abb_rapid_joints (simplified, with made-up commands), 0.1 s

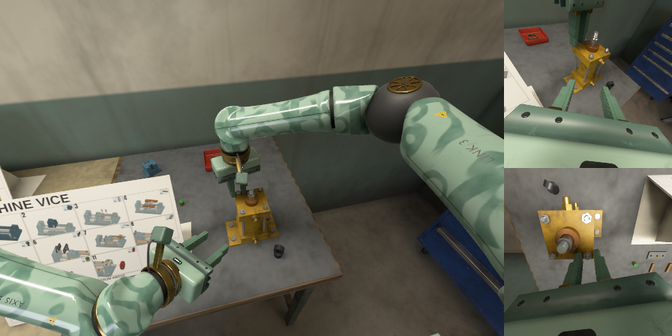R joints 97 14 -110 78 122 -85 73, 513 -65 166, 0 0 -100, -22 98 1, 21. L joints 86 33 -128 135 3 -71 -60, 368 16 173, 62 -62 -48, -71 -70 0, 48. Torso joints 399. Base. Head -13 44. Camera 127 -18 620, 71 -16 -69, -22 -98 0
T_ROB_R: MoveAbsJ [97.0,14.4,-110.2,77.5,121.7,-84.7,73.4], v10, fine, tool0;
T_ROB_R: g_MoveTo 21.2;
T_ROB_L: MoveAbsJ [86.3,33.1,-128.0,135.3,3.5,-70.6,-59.5], v10, fine, tool0;
T_ROB_L: g_MoveTo 48.0;
Set_torso [398.6];
Set_base [0.0,0.0,0.0];
Set_head [-12.7,43.5];

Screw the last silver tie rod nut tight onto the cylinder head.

T_ROB_R: MoveAbsJ [94.0,15.1,-105.5,77.4,119.5,-89.5,47.3], v200, fine, tool0;
